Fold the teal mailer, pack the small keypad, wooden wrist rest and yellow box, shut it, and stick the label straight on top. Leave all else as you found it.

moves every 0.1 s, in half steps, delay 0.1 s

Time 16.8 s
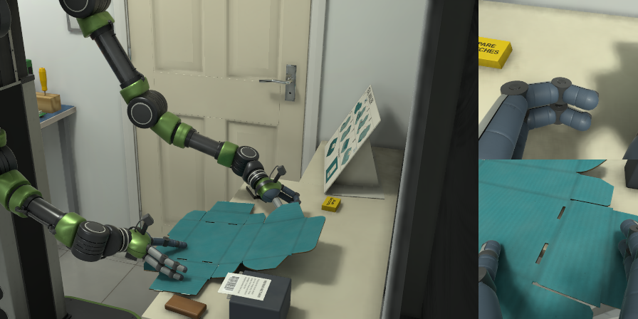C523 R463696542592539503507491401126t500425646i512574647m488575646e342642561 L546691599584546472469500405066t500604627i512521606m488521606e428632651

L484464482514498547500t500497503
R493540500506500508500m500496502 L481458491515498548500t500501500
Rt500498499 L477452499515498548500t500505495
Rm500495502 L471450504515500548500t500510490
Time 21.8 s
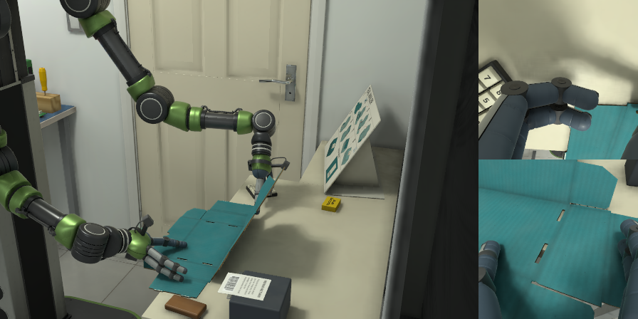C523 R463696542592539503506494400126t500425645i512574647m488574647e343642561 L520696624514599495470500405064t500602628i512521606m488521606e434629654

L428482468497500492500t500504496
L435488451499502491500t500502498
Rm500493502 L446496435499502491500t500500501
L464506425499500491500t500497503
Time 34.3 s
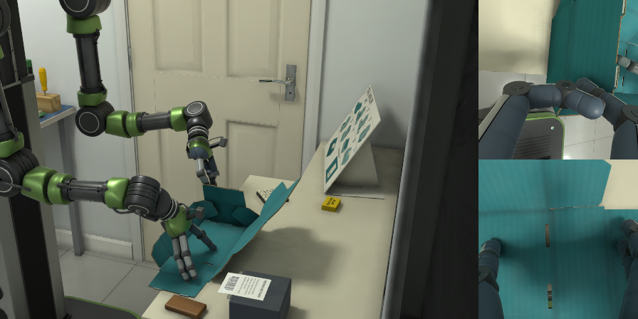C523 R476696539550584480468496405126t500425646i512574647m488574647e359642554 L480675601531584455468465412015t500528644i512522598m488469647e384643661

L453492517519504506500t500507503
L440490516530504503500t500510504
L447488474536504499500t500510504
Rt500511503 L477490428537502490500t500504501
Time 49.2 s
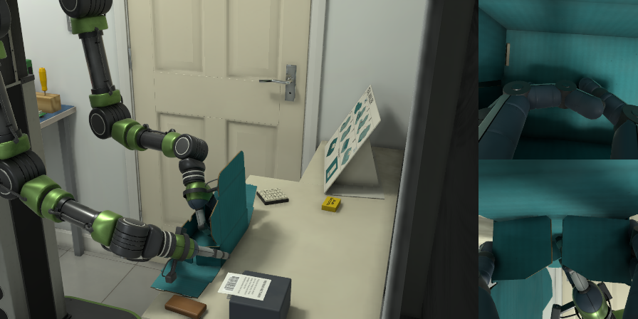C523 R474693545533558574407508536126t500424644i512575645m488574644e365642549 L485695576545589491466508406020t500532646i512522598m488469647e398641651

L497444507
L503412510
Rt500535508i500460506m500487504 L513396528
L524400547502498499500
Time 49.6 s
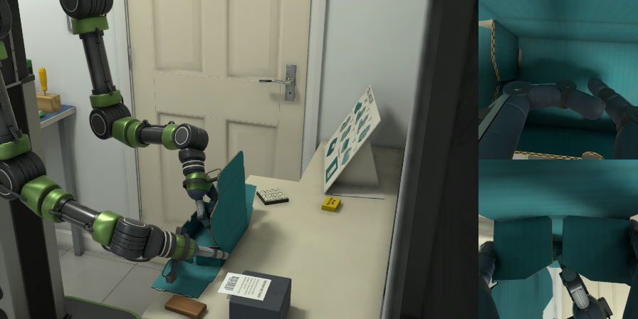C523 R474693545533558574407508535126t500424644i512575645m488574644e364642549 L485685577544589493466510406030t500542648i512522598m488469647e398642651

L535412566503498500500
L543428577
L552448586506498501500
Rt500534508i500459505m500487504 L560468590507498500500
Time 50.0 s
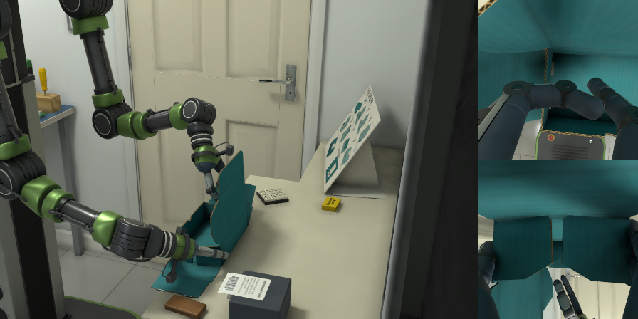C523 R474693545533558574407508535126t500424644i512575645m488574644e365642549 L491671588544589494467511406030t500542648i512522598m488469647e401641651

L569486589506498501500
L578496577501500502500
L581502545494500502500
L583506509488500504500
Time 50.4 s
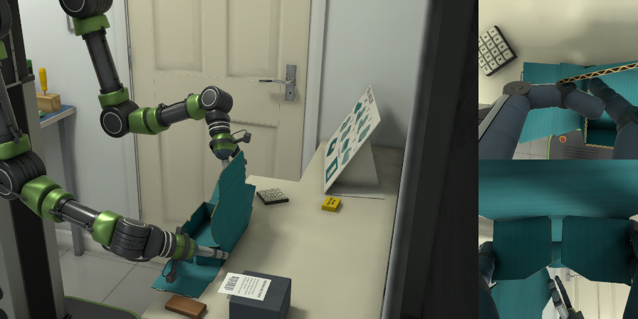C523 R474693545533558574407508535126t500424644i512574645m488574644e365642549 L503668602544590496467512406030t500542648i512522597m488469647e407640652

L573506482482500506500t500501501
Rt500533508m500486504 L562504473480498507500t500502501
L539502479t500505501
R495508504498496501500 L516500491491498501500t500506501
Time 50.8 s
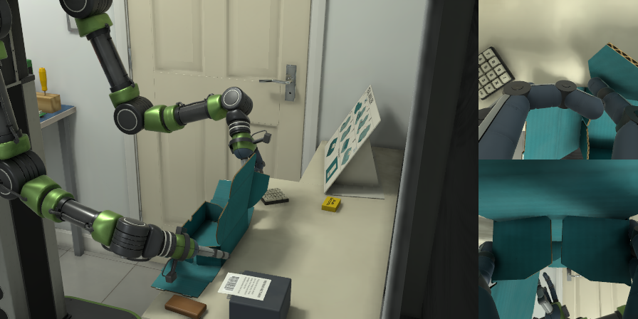C523 R474693545533558574407508536126t500423644i512574645m488573644e364642549 L515669600540591488467502406030t500543649i512522597m488469647e418637650

L484496516491500501500t500506501
Rt500532508i500458505 L462490542488500504500t500506501
L443486568482500506500t500506501
L436482583480500507500t500506500
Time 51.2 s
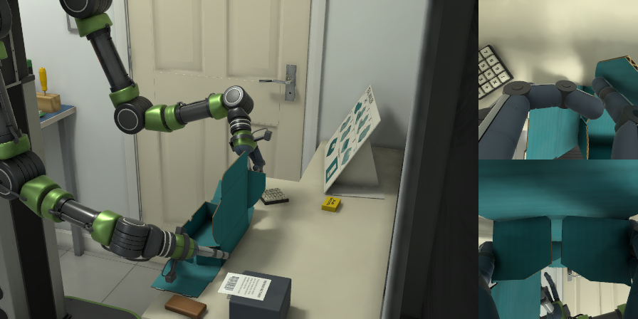C523 R474693546534558574407508536126t500423644i512574645m488573644e364642549 L513668604539591482467496406036t500549650i512522597m488469647e417637652

L440486598477500509500t500504500
L449492601477500509500
L468496575483500507500
hold
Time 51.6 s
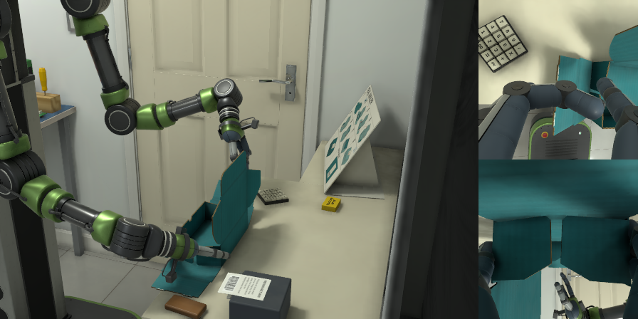C523 R474693546533558574407508536126t500423644i512574645m488573644e364642549 L504666619534589470467481407041t500554650i512522597m488469647e407640659

Rt500531508m500486504
L498500501500500500500
hold
hold
Rt500530508i500457505 Lt500501496
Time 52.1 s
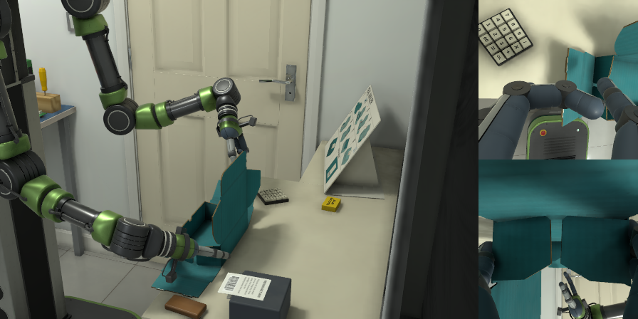C523 R474693546533558574407508536126t500423644i512574645m488573644e364642549 L502666622534589468467479408041t500554650i512522597m488469647e406641660

Lt500486499
Lt500483499
Rt500529508m500485504 Lt500480498
Lt500487497
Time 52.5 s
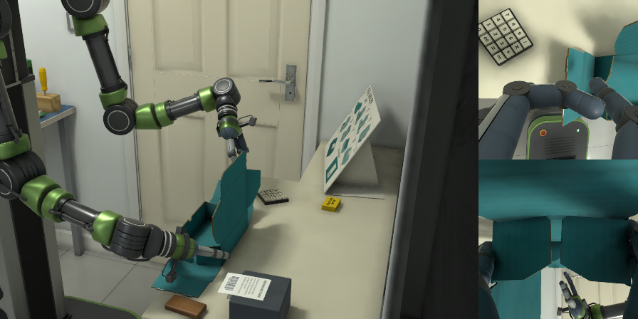C523 R474693546533558574407508536126t500423644i512574645m488573644e364642549 L502666622534589468467479408028t500541649i512522597m488469647e406641660

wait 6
Rt500529508i500456505m500485505
hold
hold
L505538528488500504500
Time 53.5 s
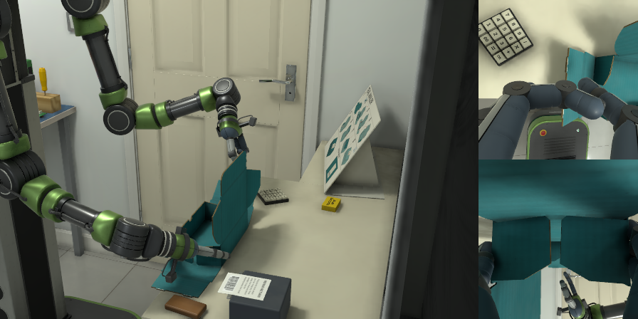C523 R474693546533558574407508535126t500423643i512573645m488573645e364642549 L502666622534589468467479408018t500531646i512522597m488469647e406641660

L512576548479498508500
L510604542479498508500
R497506502 L501598512486500505500
L490548475
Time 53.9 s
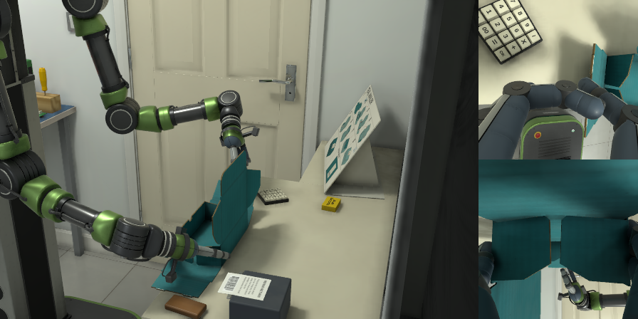C523 R474693546533558574407508535126t500422643i512573645m488573645e364642549 L504678628530586459469469410018t500531646i512522597m488469647e406641662

L479492451
L469458436499504496500
Ri500455505m500484505 L455460431499510491500t500502500
L444476432498520487500t500504501
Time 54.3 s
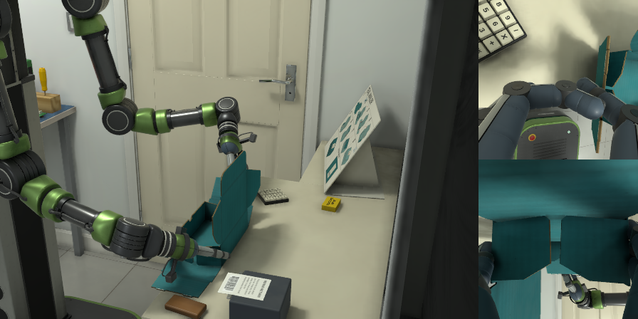C523 R474693546533558574407508535126t500422643i512573645m488573645e364642549 L501678620530585457467467411017t500529645i512522597m488469647e404641661

L443484435496530484500t500505501
L455494427493540487500
L471502415494544495500t500502500
L482512407498542497500t500499499
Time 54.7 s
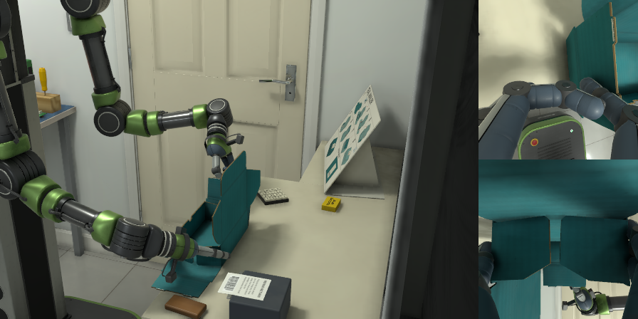C523 R474693546533558574407508535126t500422643i512573646m488572645e365642549 L492676608529582450450468420021t500533646i512522597m488469647e399642660

L485520410505538496500t500497499
L486526426516530491500t500497499
L490528441528526487500t500502501
L492528459538520485500t500510503
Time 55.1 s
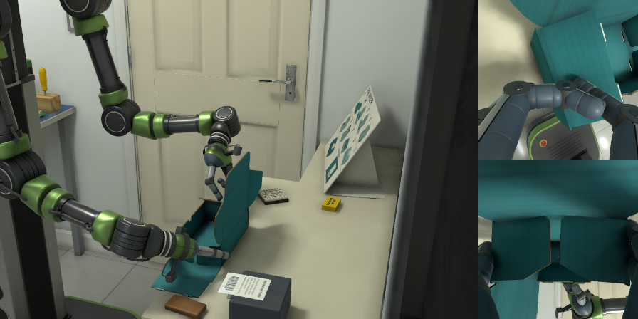C523 R474693546533558574407508535126t500422643i512573646m488572645e365642549 L490679594520583448432473431011t500524643i512522597m488469647e406641656

L496530474543518484500t500517504
Ri500454505m500483505 L500530490546514485500t500520504
L504530505545512487500t500517502
L508530519539512489500t500506501
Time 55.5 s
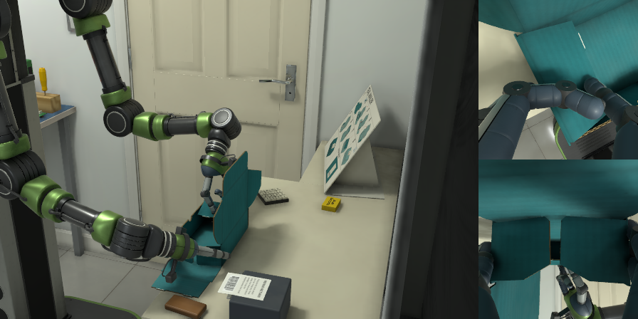C523 R474693546533558575407508535126t500422643i512573646m488573645e365642549 L489683590523591467424496436029t500541647i512522597m488469647e409639652

L510528525529510492500t500490499
L508522524t500483498
L504512516508504497500
hold
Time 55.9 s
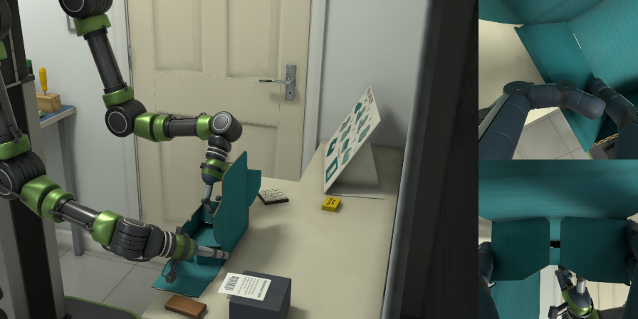C523 R474693546533558575407507535126t500421643i512573646m488572645e364642549 L490688592525594479420508440029t500541647i512522597m488469647e411639650

Lt500489498
hold
hold
hold
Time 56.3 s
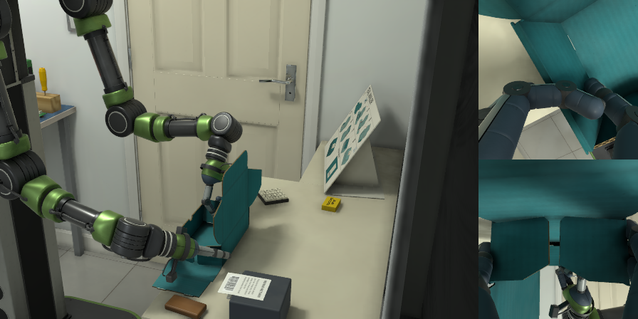C523 R474693546533558575407507535126t500421643i512572646m488572645e364642549 L490688593526594480420509441025t500538646i512522597m488469647e411639650

Lm500510500
Lt500494498m500516498
Lt500489498m500519495
Lt500484497m500519494
Lt500479495m500517494
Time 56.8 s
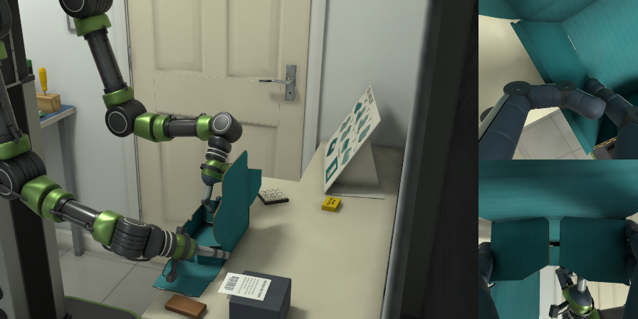C523 R474693546533558575407507535126t500421643i512572646m488572645e365642549 L490688593526594480420509441017t500537646i512522597m488486644e411639650

Lt500477494m500515495
Lt500478493m500515494
Lt500483495m500515493
Lt500490498i500499501
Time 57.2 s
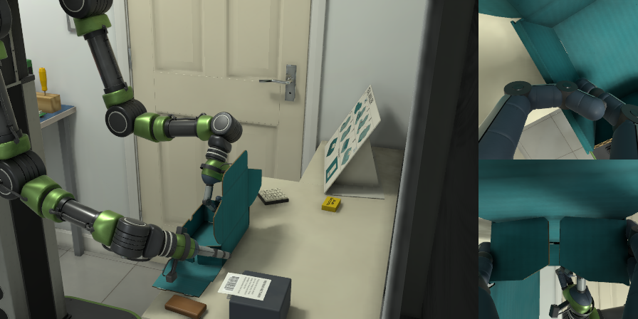C523 R474693546533558575407507535126t500421643i512572646m488572645e365642549 L491688593526594480420509441000t500525644i512522597m488494642e411639650

Lt500497500i500498502
hold
hold
hold
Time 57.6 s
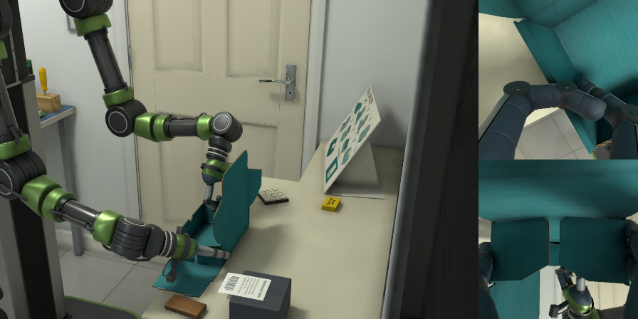C523 R474693546533558575407507535126t500421643i512572646m488572645e365642549 L491688593526594480420509441002t500528645i512522596m488496642e411639650

Rt500530509i500454504
Rt500515506i500477505m500492503
R495504496t500501500i500500501m500500501
R489500481491496501500t500499499i500502500m500502500
R482492454480494502500t500498499i500502500m500502500 Lt500505500i500500501
R474484433468492503500t500497498i500503499m500503500 Lt500508501i500500502
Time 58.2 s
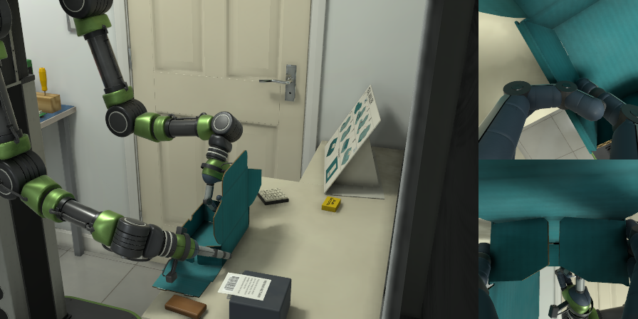C523 R473694545532559574406507535126t500418641i512574646m488574645e365642549 L491688594526594480420509441002t500528645i512521596m488497641e411639650

R468476422462488502500t500492494i500511494m500510495 Lt500511501i500501503
R466476428460484499500t500483488i500519488m500519488 Lt500508501i500500504m500510494
R462480441461478494500t500482488i500525484m500525484 Lt500503501m500509495
R463484455461474491500 Lt500495501i500500499m500509495
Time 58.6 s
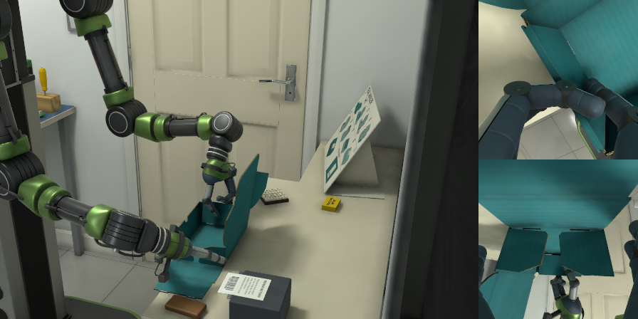C523 R469691533527573563404512527126t500410636i512584641m488583641e364642548 L491688594526594480420509441009t500539646i512522599m488504638e411639650

R463486465465470488500 Lt500487499
R466486470466470487500
R467486475469470488500
R468488476469470488500 Lt500494498
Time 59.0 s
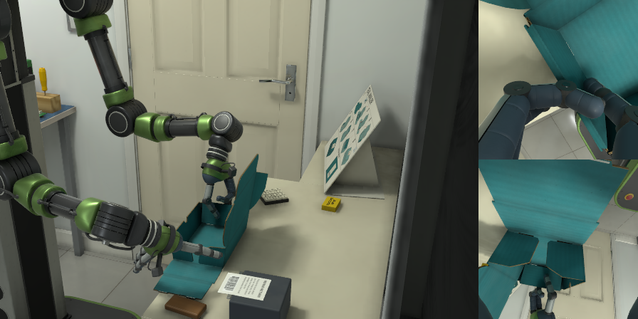C523 R463689525523584550403523507126t500397627i512602629m488602629e362642549 L491688594526594480420509441005t500536646i512522598m488506637e411639650

R468488479469468488500 Lt500491497
R469490481468468486500 Lt500488496
R470490482468468486500 Lt500484496
R470492485468470486500 Lt500483496
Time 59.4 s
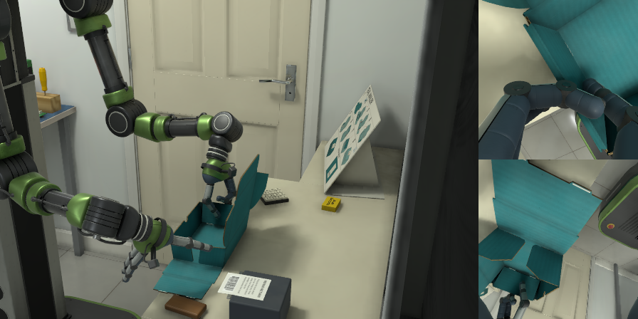C523 R457687521522590537406529484126t500397627i512602629m488602629e359642550 L491688594526594480420509441004t500535645i512522598m488506637e411639650

R470494489468470486500 Lt500482497
R470494492468470486500
R474494494468468486500
R474494494469468488500
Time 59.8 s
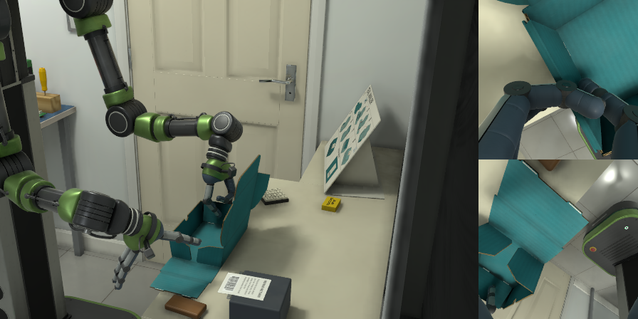C523 R452686518524594524413532462126t500397627i512602629m488602629e356643552 L491688594526594480420509441001t500530645i512522598m488503639e411639650

R475492496469468488500
R475492496469470488500
R477494495468470486500
R478496494468470486500
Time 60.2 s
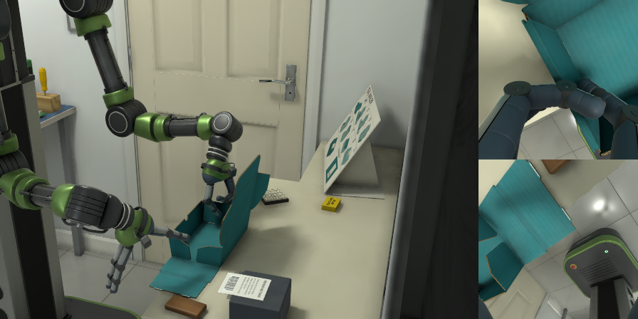C523 R448685517528595511425529441126t500397627i512602629m488602629e352643555 L491688594526594480420509441000t500530645i512522598m488502639e411639650

R480500492466468487500
R481502491466470487500
R481504491468470486500
R481506491469470488500
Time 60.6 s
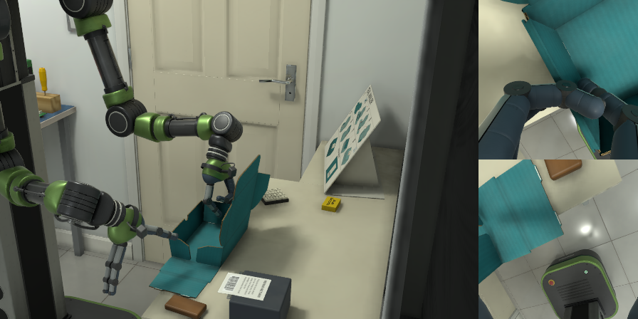C523 R445685515535594497440521423126t500397627i512602629m488602629e348643558 L491688594526594480420509441000t500530645i512522598m488502639e411639650

R481506491469468488500
R483508493469468488500
R484506494468470486500
R486504498475476489500
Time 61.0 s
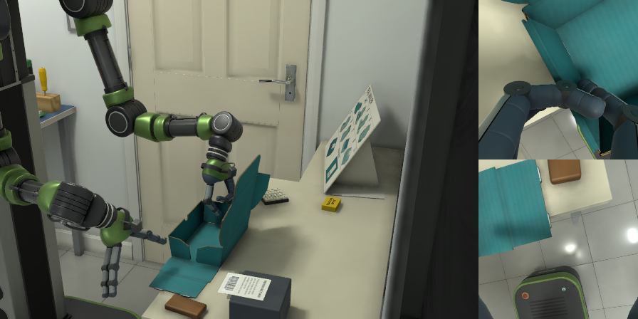C523 R442686513544589488456509410126t500397627i512602629m488602629e345643561 L491688594526594480420509441000t500530645i512522598m488502639e411639650

R490502500483484493500
hold
hold
hold
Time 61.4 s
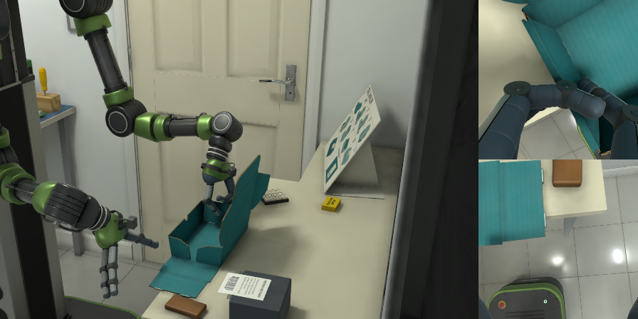C523 R441687513550585483467500406126t500397627i512602629m488602629e343642563 L491688594526594480420509441000t500530645i512522598m488502639e411639650

hold
R498498501
hold
R496496501
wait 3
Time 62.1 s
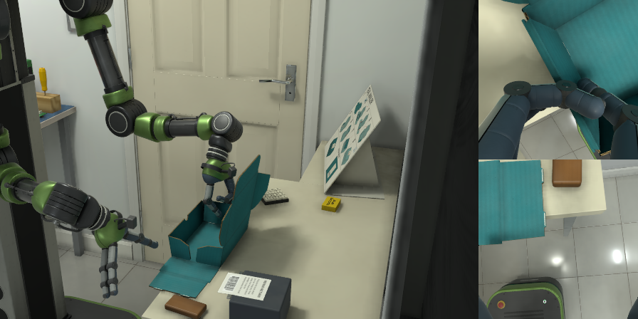C523 R441686513550585482467500406126t500397627i512602629m488602629e343642564 L491688594526594480420509441000t500530645i512522598m488502639e411639650

Rt500513511i500495505m500495505
Rt500526517i500484512m500484512
Rt500519512i500480513m500480513
Rt500522511i500482511m500481512
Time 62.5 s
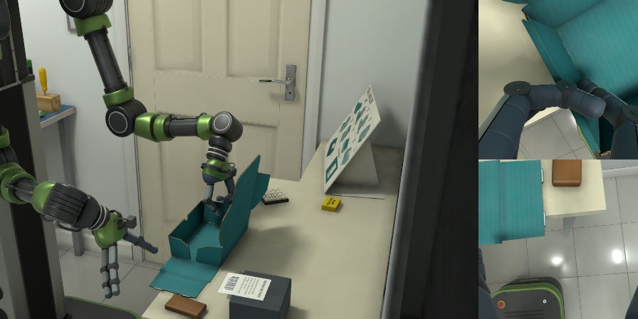C523 R441686513550585483467500406126t500414640i512594636m488594636e343642564 L491688594526594480420509441000t500530645i512522598m488502639e411639650

Rt500528509i500479510m500479510
Rt500528508i500478509m500478509
Rt500521503i500478507m500478507
Rt500516500i500477505m500480504
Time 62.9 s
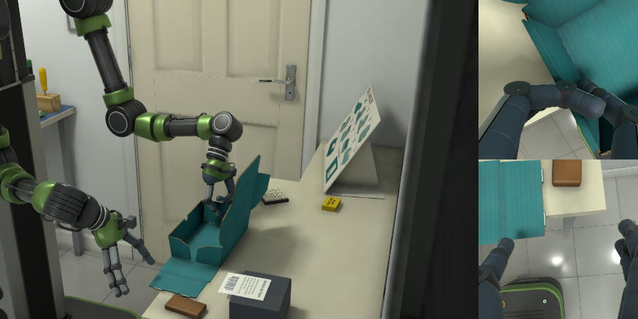C523 R441686513550585483467500406108t500444650i512568649m488568649e343642564 L491688594526594480420509441000t500530645i512522598m488502639e411639650

Rt500513499i500477504m500485503
Rt500513498i500477502m500488501
Rt500512497i500477500m500490500
Rt500511496i500477498m500493499
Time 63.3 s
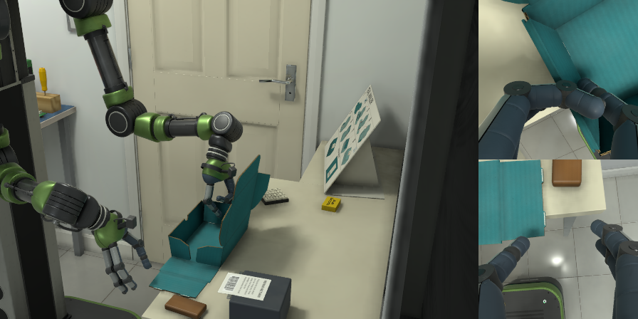C523 R441686513550585483467500406068t500461649i512541653m488549652e343642564 L491688594526594480420509441000t500530645i512522598m488502639e411639650

Ri500478497m500493499
Ri500478495m500494498
Ri500479494m500494498 Lt500485501i500499499m500510491
Ri500479492m500494498 Lm500511491
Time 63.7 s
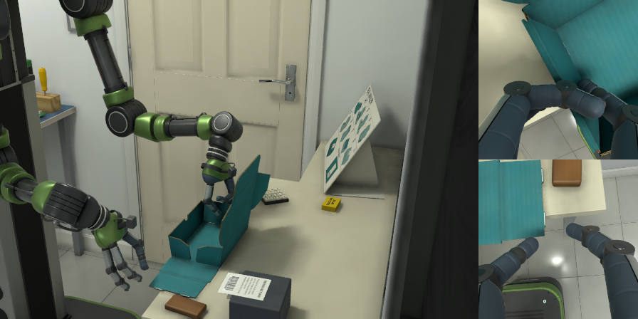C523 R441686513550585483467500406040t500470645i512514649m488540650e343642564 L491688594526594480420509441000t500530645i512522598m488502639e411639650

Ri500480490m500493497 Li500499499
Ri500481489m500494497 Lt500488499m500514490
Ri500486490
Ri500491491 Li500500501
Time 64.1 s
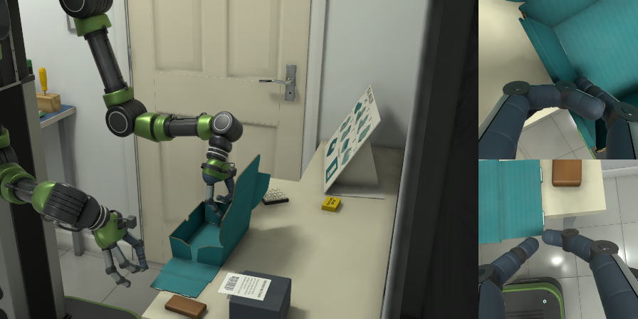C523 R441686513550585482467500406024t500470645i512490638m488532647e343642564 L491688594526595480420509441000t500526649i512521597m488500639e412639650

Ri500494493
Ri500496493
Ri500496493
Ri500497493
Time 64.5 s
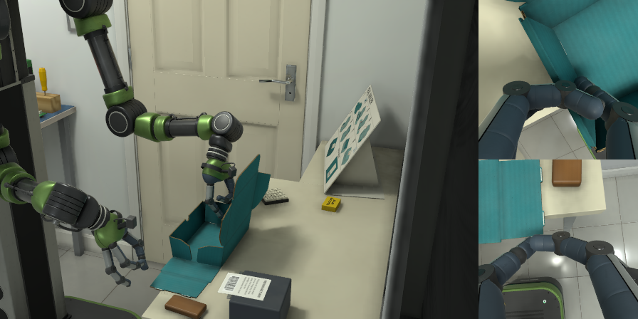C523 R441686513550585483467500406020t500470645i512482628m488531646e343642564 L491688594526595480420509441000t500526649i512521597m488500639e412639650

Ri500498493
Ri500498493
Ri500498493
Ri500499493
